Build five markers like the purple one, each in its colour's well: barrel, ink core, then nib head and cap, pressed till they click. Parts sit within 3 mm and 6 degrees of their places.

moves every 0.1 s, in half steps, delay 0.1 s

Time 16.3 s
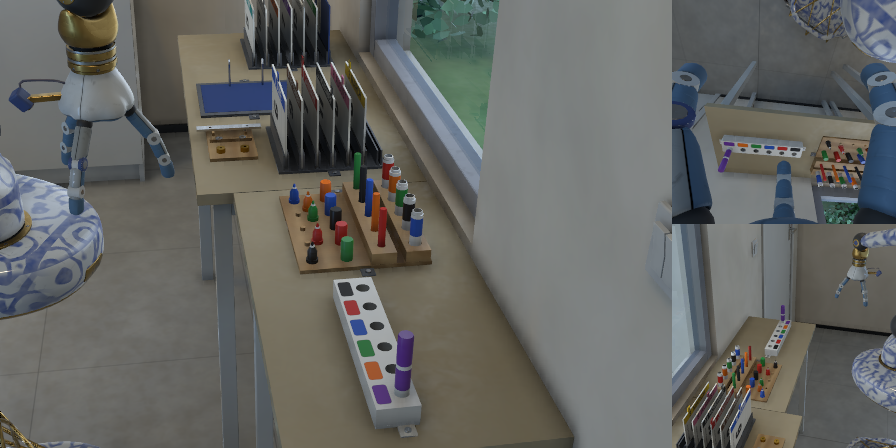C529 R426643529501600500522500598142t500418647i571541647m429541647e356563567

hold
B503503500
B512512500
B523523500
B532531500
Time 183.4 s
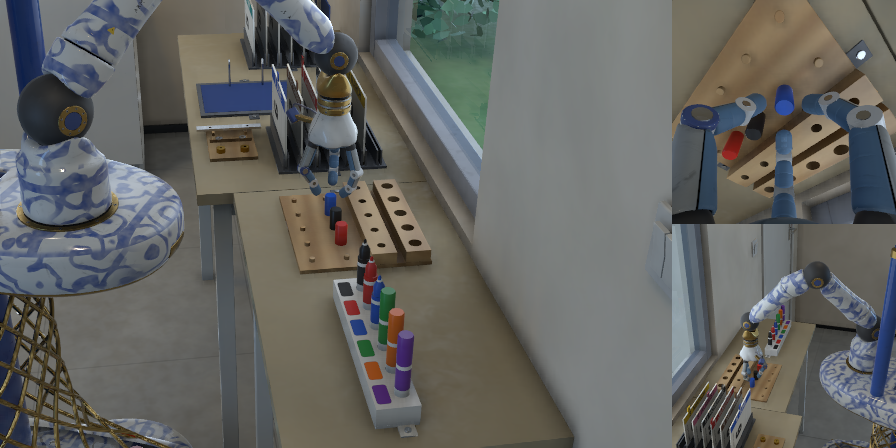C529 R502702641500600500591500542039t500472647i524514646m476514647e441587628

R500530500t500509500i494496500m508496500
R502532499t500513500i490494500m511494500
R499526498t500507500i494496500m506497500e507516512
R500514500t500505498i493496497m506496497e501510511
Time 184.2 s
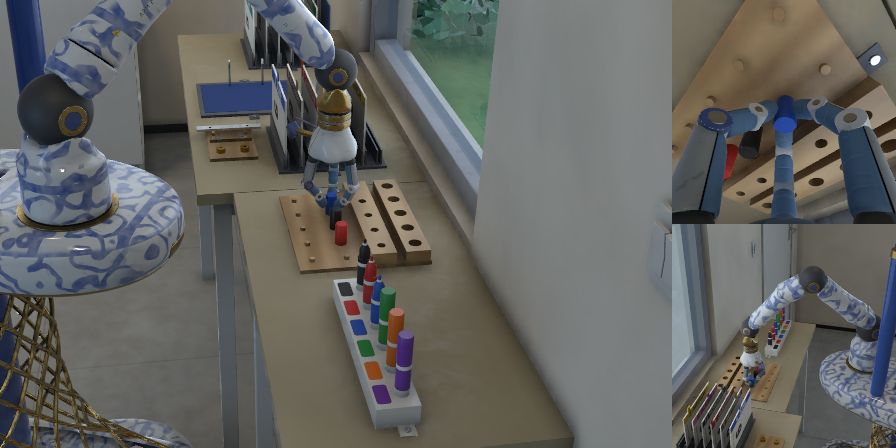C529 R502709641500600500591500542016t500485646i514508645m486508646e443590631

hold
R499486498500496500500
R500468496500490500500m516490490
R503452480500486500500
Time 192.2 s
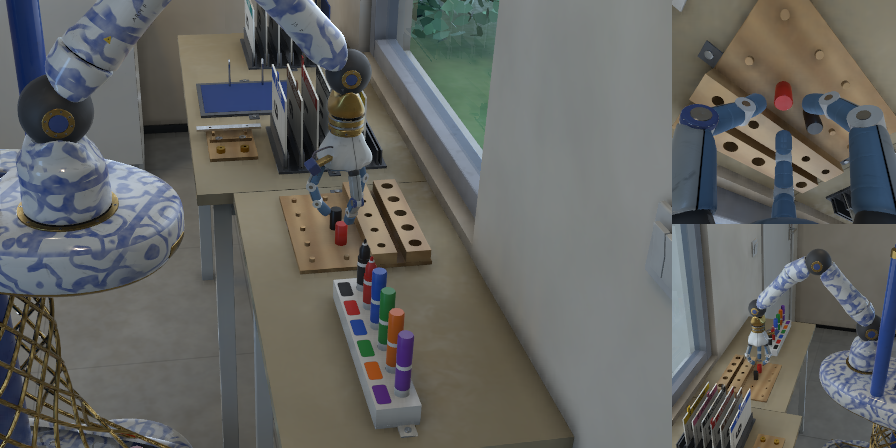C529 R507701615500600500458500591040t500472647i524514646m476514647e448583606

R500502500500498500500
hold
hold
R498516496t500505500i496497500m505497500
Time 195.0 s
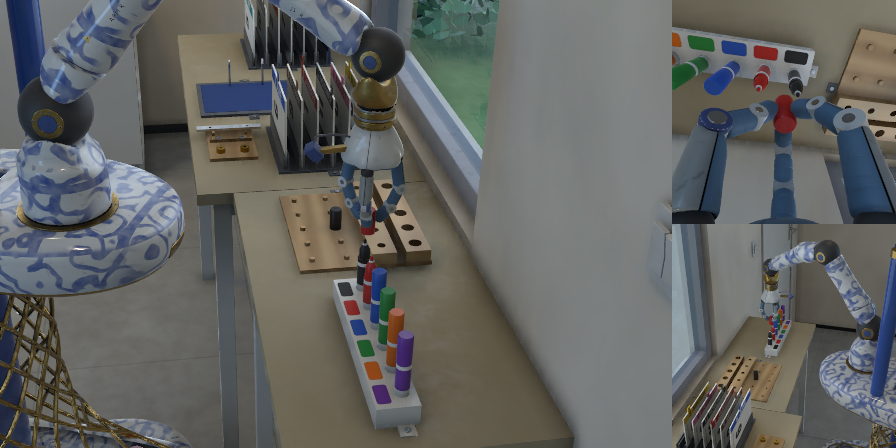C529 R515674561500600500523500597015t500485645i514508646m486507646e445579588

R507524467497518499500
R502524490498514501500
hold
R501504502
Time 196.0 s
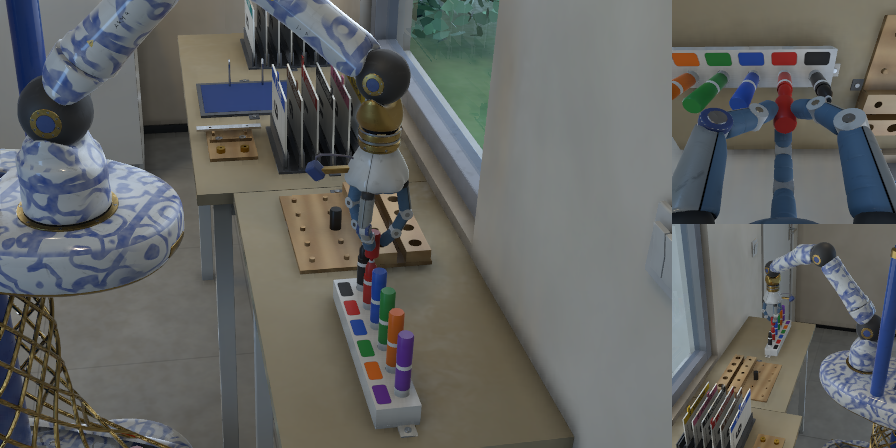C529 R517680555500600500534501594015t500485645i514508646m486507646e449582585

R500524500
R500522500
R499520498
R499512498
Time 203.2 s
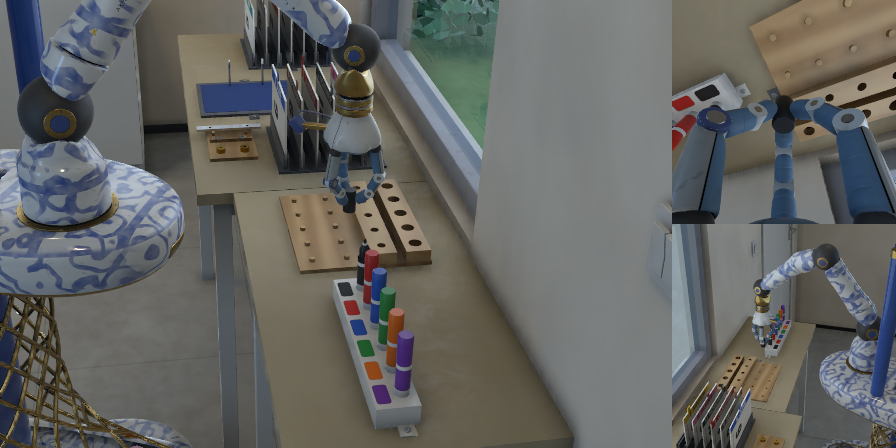C529 R509683596500600501565500576016t500484646i513507646m486508646e441577604

R518466409500474500500
R518470409497474499500
R515486422497476499500
R511502440500480500500
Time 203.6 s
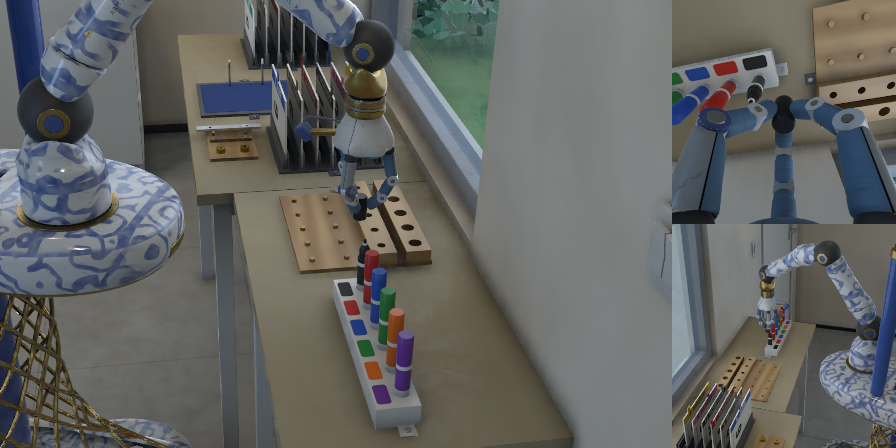C529 R513676576500600500548500588016t500484646i513507646m486508646e442577595

R506516465500482500500
R502520487500486500500
R500514500499492498500
hold
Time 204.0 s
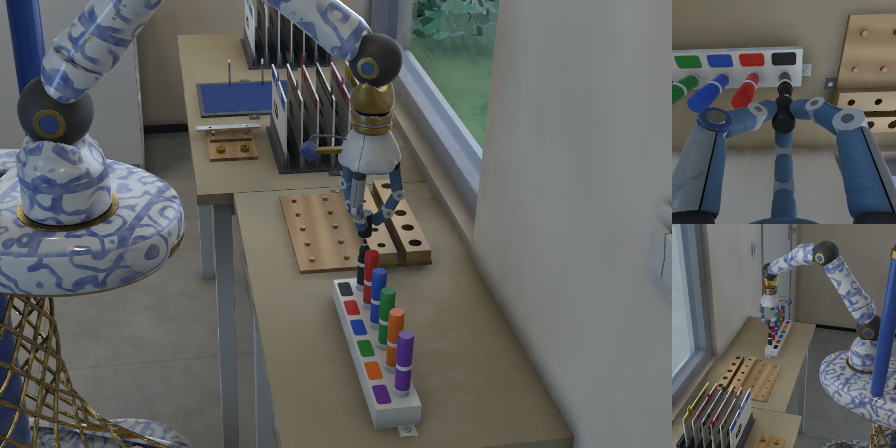C529 R514679568499600500535500594016t500484646i513507646m486508646e445579590

hold
hold
R501510502
R501520502
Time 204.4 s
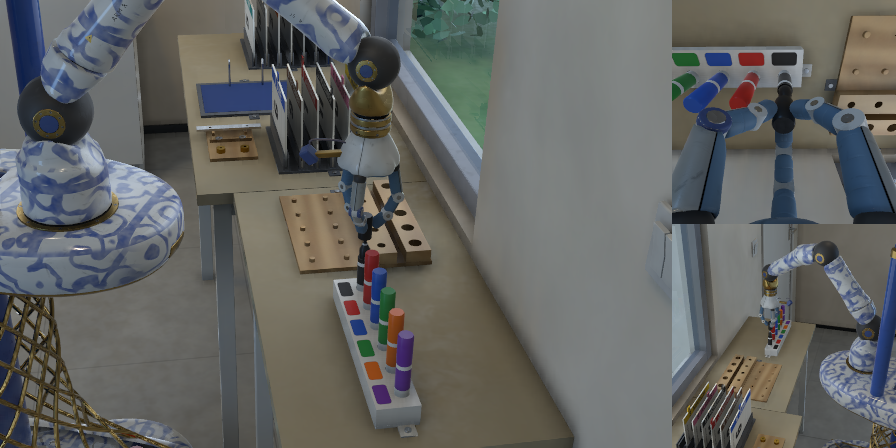C529 R514679568500600500534500594016t500484646i513507646m486508646e446579591

R501524502
R500522500
R500522500
R500520500
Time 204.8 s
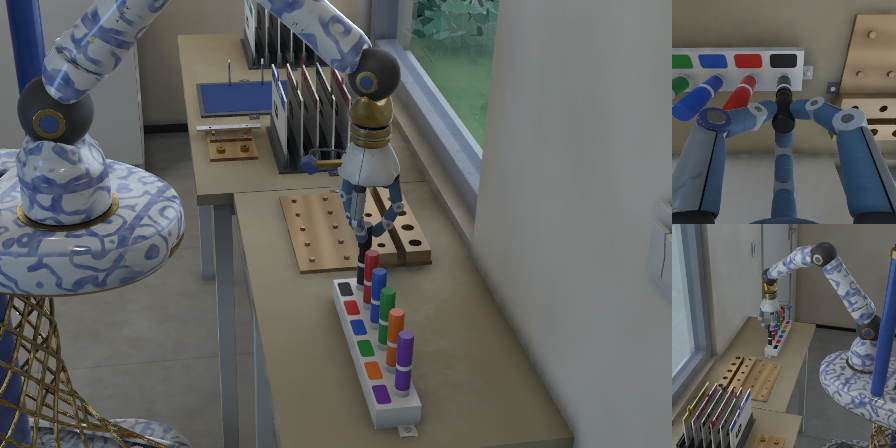C529 R514684568500600500534500594016t500484646i513507646m486508646e447581590

R500512500
hold
hold
R500504500t500516492i482489489m519487488
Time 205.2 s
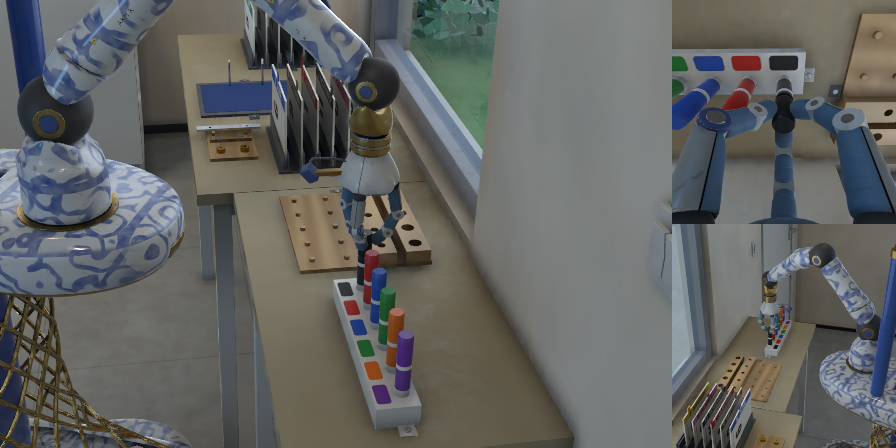C529 R515687568500600500534500594016t500484646i513507646m486508646e448581590

R500508500t500525484i471483477m529481476
R500512500t500529480i466480470m534478469
R500516500t500530480
R500516500i467481471
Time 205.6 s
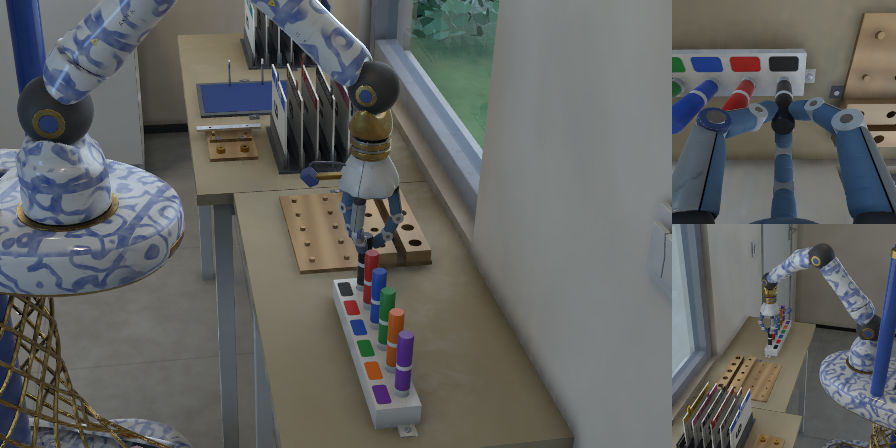C529 R515688568500600500534500594014t500485645i512507645m486508645e449582590

R500520500t500529481i468481472
hold
R498514501t500528481i467481470m535480469
R498502501
R500488500e498498508
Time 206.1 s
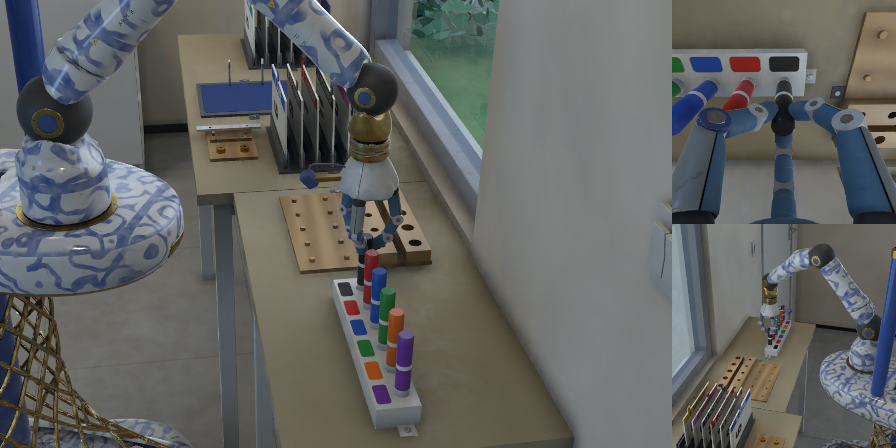C529 R515689568501600500534500594014t500485645i512507644m486508645e449582590

R500486500
hold
R500498500
hold
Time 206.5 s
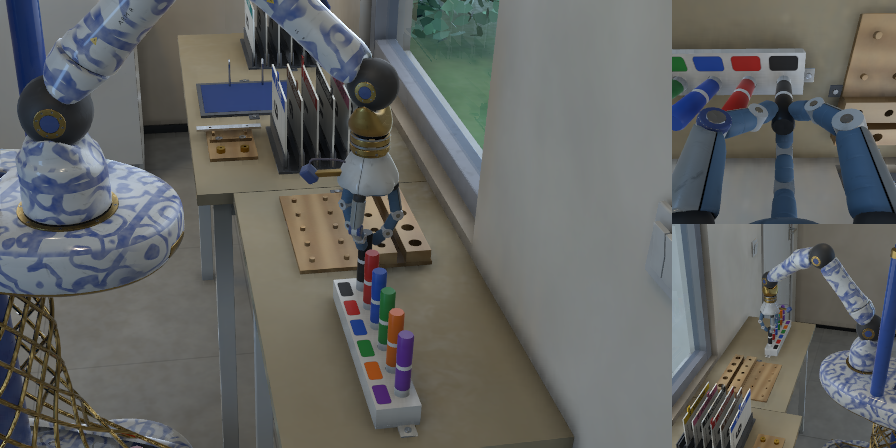C529 R514687568500600500534500594014t500485645i512507644m486508645e449582591

hold
R500504500t500520489i475486482m526485482
R498508501t500507497i491495495m510494495
R498506501t500499500i500500501m500500501
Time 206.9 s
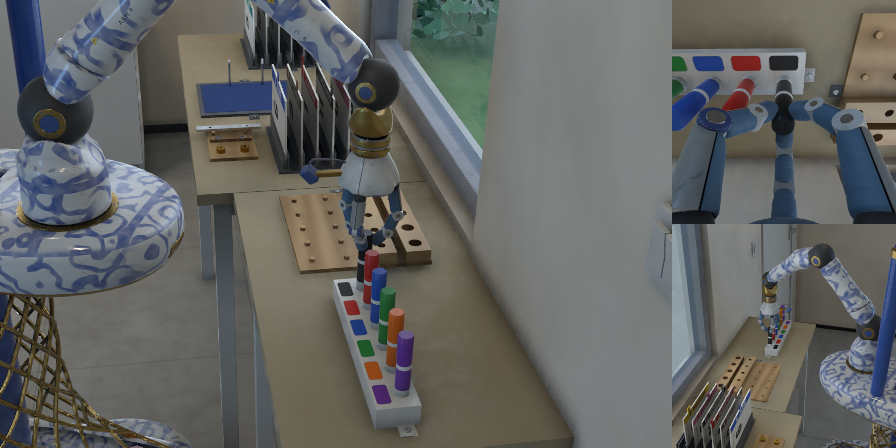C529 R515687568500600500534500594014t500485645i512507644m486508645e449582591

R500498500t500499500i501500500m499500500
R500480500t500499499i501501499m499501499
R499460498t500499499i501501499m499501499
R493438490t500494500i505503500m496503500
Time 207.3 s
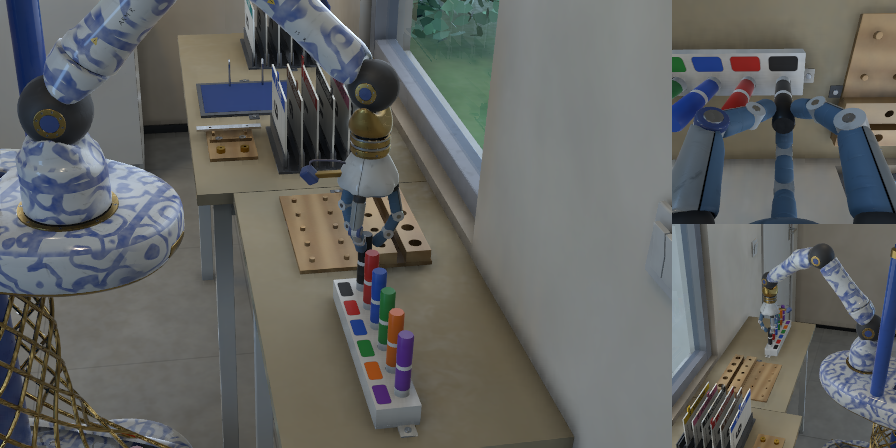C529 R514686568500600500534500594019t500482646i515508646m484509646e448581591

R483426480t500486501i512507501m488506501
R463430461t500482501i516509501m485508501
R445444439t500481501i518510501m483509501
R434460426t500482500i517510500m484509500
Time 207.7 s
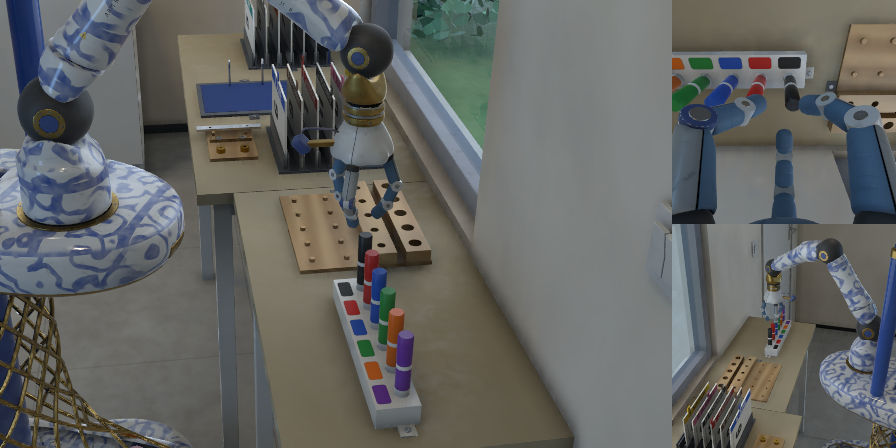C529 R510672563501600500534500594042t500470646i524514646m475515646e440575589

R431472421t500488500i512507500
R431488421t500494500m493504500
R434498426
R458484454
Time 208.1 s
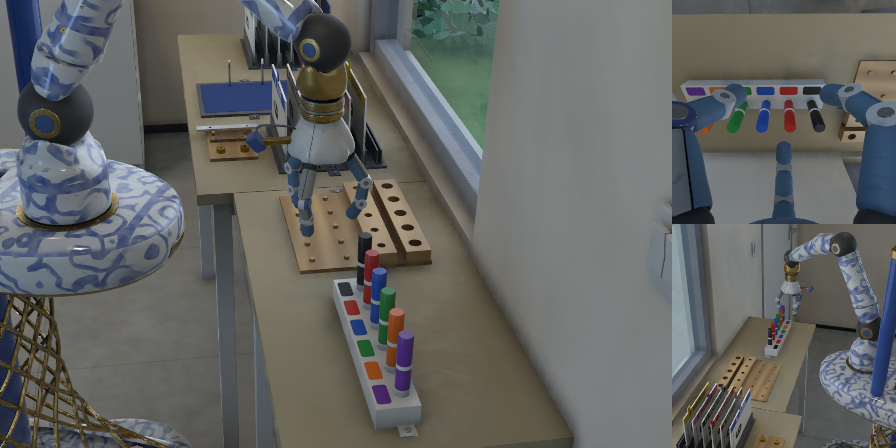C529 R493666545501600500534500594078t500452646i541523646m459523647e428569583

R484466483
R498462496
R502470499
R501482502
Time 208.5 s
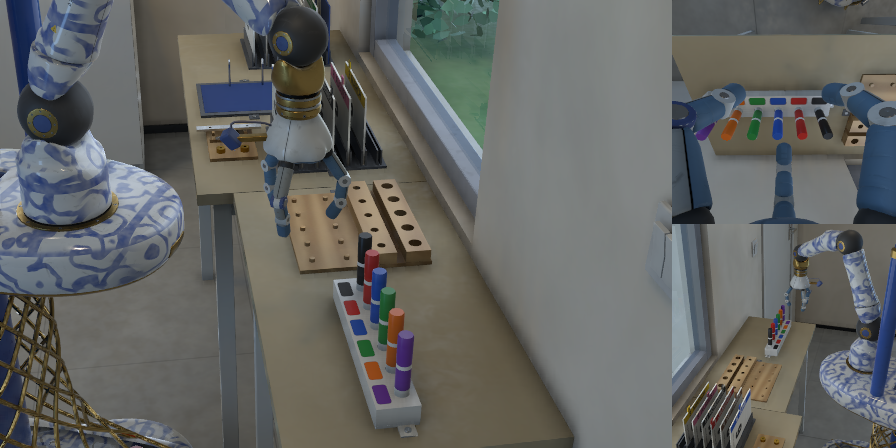C529 R489660541500600500534500594079t500452646i541523646m459524647e425568583

R501494502
hold
hold
hold
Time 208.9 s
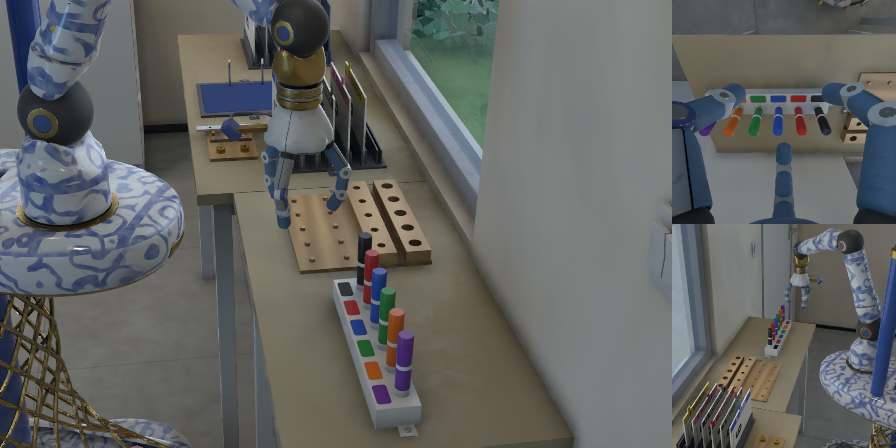C529 R489658541500600500534500594079t500452646i541523646m459524647e425568583

hold
hold
hold
hold
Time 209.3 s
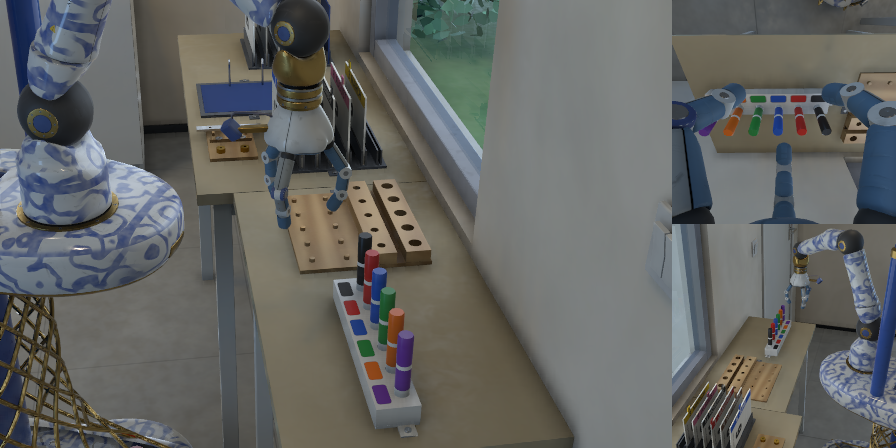C529 R489658541500600500534500594079t500452646i541523646m459524647e425568583

hold
hold
hold
hold
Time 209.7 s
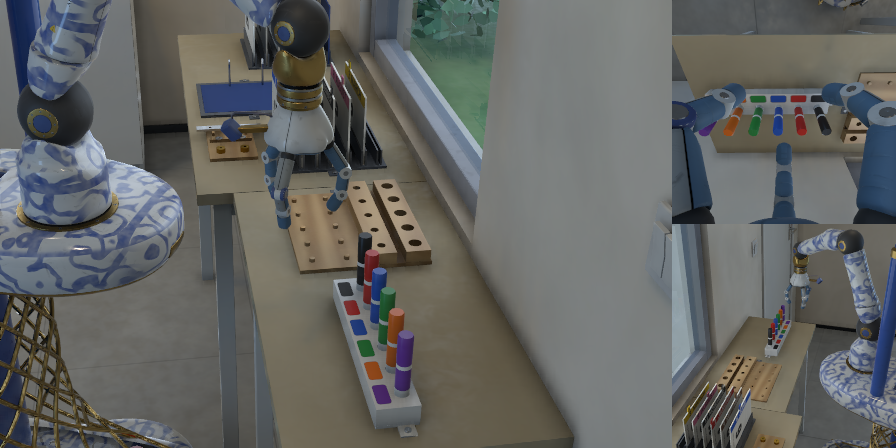C529 R489658541500600500534500594079t500452646i541523646m459524647e425568583

done
